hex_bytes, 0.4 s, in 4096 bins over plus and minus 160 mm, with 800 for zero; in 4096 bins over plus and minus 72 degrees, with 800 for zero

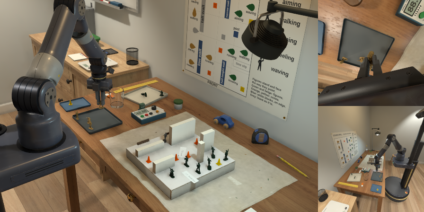R -267 751 1505, 0 100 -1, 96 -1 -29, 12. Base. Camera 861, 1 45 89, 100 -2 0

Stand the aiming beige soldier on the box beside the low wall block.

62FB1F7647FC8016BBE6A800800800
